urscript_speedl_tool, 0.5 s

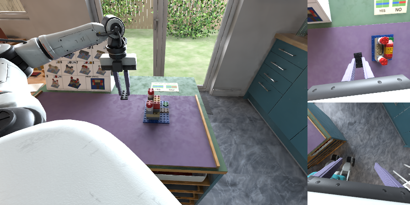R 396 155 -90, 0 100 0, 67 0 -74, 128. L -132 354 479, 0 100 0, 100 0 4, 25. Base. Head 48 41. Camera 502, 0 66 76, 100 0 0

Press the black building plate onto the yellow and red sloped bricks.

speedl(in_tool([0.000, 0.000, 0.000, 0.00, 0.00, 0.00]), a=5) # right
rq_move(0) # right
speedl(in_tool([0.015, 0.243, -0.019, 0.00, 0.00, 0.14]), a=5) # left
rq_move(255) # left
set_base([0.000, 0.000, 0.000])
set_head([0.00, 0.00])
